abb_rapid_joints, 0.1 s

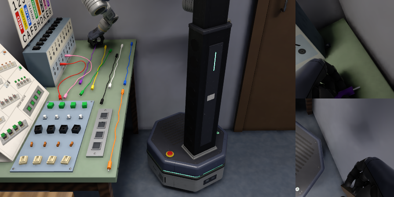R joints 73 -40 3 93 11 -52 -83, 72 -241 694, -50 0 -86, 86 0 -50, 9, tips 18 30 107, 18 65 108, 6 43 74, -10 40 66, -21 39 60. L joints 60 52 -118 71 9 -57 125, 503 358 779, 20 -10 -97, -45 -89 0, 1, tips 17 -35 106, 18 -57 108, 6 -43 68, -10 -40 60, -21 -39 54. Torso joints 692. Base. Camera -1093 826 1531, 73 -37 -58, -47 -88 -4
T_ROB_R: MoveAbsJ [73.4,-39.8,3.4,92.7,11.3,-52.0,-83.0], vmax, fine, tool0;
T_ROB_R: g_MoveTo 9.2;
T_ROB_R: Set_thumb [17.5,29.7,106.5];
T_ROB_R: Set_index [17.5,64.6,107.8];
T_ROB_R: Set_middle [6.3,43.2,74.2];
T_ROB_R: Set_ring [-9.6,39.9,66.2];
T_ROB_R: Set_little [-21.4,39.1,59.7];
T_ROB_L: MoveAbsJ [60.4,51.8,-118.1,71.0,8.9,-57.3,125.3], vmax, fine, tool0;
T_ROB_L: g_MoveTo 0.7;
T_ROB_L: Set_thumb [17.3,-34.6,105.9];
T_ROB_L: Set_index [18.4,-57.2,108.4];
T_ROB_L: Set_middle [6.1,-43.2,67.5];
T_ROB_L: Set_ring [-9.7,-40.1,59.8];
T_ROB_L: Set_little [-20.9,-39.5,53.8];
Set_torso [691.9];
Set_base [0.0,0.0,0.0];

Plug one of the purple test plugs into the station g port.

T_ROB_R: g_MoveTo 9.3;
T_ROB_R: Set_thumb [17.5,29.0,106.4];
T_ROB_R: Set_index [17.8,65.0,107.8];
T_ROB_R: Set_middle [6.3,43.3,74.5];
T_ROB_R: Set_ring [-9.7,39.5,66.0];
T_ROB_R: Set_little [-20.9,39.1,59.4];
T_ROB_L: MoveAbsJ [61.9,52.6,-116.9,74.4,10.2,-60.9,125.0], vmax, fine, tool0;
T_ROB_L: g_MoveTo 0.0;
T_ROB_L: Set_thumb [18.4,-40.7,102.6];
T_ROB_L: Set_index [19.5,-50.7,104.2];
T_ROB_L: Set_middle [6.1,-43.2,64.5];
T_ROB_L: Set_ring [-9.8,-40.2,58.5];
T_ROB_L: Set_little [-20.6,-39.7,52.4];
Set_base [0.1,0.1,0.0];
